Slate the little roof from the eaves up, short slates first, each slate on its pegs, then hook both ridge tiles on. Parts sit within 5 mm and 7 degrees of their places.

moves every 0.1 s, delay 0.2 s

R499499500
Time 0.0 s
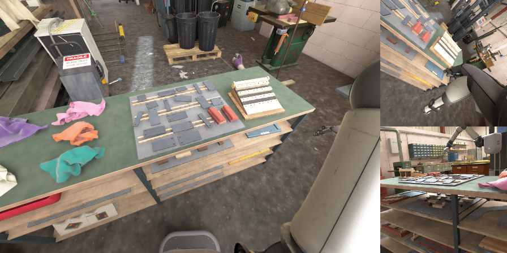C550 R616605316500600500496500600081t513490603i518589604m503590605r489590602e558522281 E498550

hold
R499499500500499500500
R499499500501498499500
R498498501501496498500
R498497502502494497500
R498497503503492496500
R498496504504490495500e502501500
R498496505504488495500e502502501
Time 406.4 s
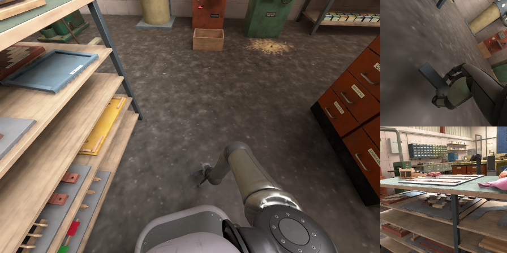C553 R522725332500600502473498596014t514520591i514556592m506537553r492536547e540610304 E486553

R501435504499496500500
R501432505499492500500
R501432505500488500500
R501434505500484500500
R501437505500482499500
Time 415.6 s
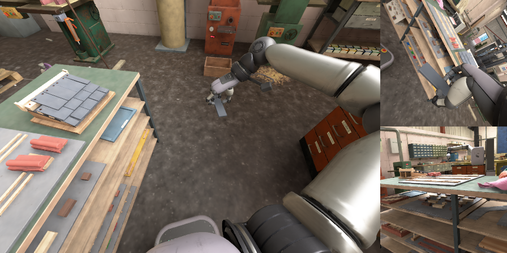C553 R524590344497600502401497484014t514520591i514556592m506537553r492536547e586544287 E486553

B530500570
B531500575
B533501579
B534501582
B535501583
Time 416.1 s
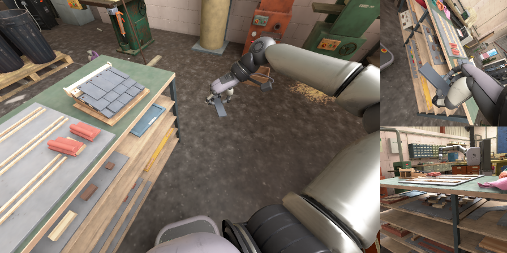C553 R524590344497600502401497484014t514520591i514556592m506537553r492536547e586543286 E486553

B535501584
B535501584
B534501582
B533501579
B532501575
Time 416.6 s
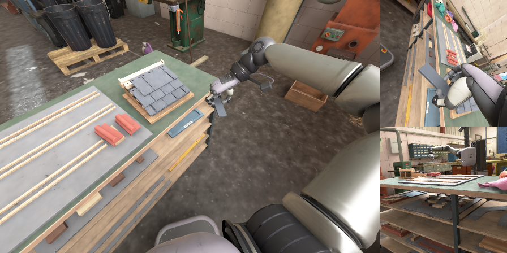C553 R524590344497600502401497484014t514520591i514556592m506537553r492536547e586543286 E486553

B530500571
B527500565
B524500559
B522500551
B518500543
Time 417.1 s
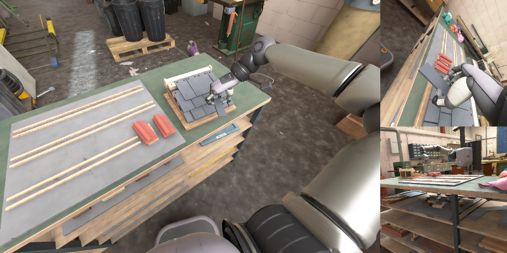C553 R524590344497600502401497484014t514520591i514556592m506537553r492536547e586543286 E486553

B514500534
B510500526
B507500516
B504499508
B508494510
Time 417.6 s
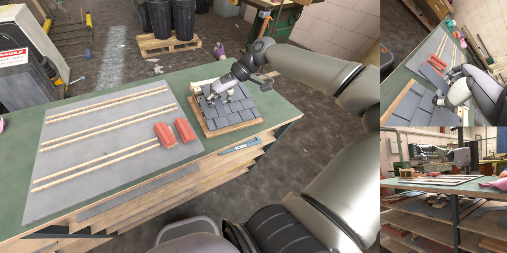C553 R525590344497600502401497484014t514520591i514556592m506537553r492536547e586543286 E486553

B519484524
B532475539
B539470548
B539471547
B531477538
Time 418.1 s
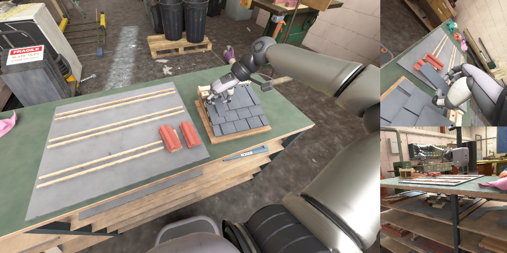C552 R525590344497600503401497484014t514520591i514556592m506537553r492536547e586544292 E486553

B518487523
hold
hold
hold
hold
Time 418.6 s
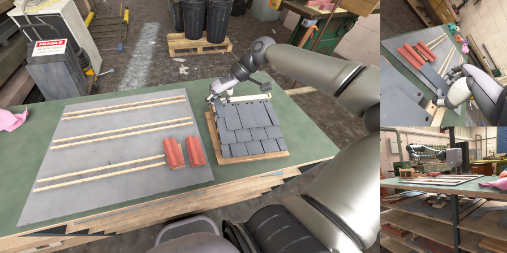C553 R524590343497600502401497484014t514520591i514556592m506537553r492536547e586543285 E486553

hold
hold
hold
hold
R503506499501501499500
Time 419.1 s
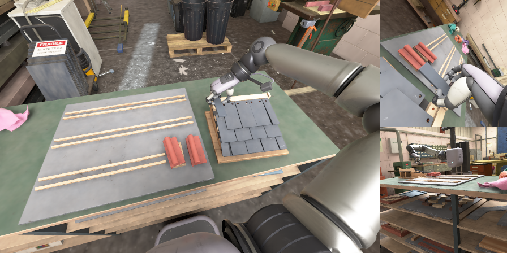C553 R524590344497600502401497484014t514520591i514556592m506537553r492536547e586543286 E486553

R508513498
R511519497501502498500
R512520497501502498500
R509520499501502498500
R505519501
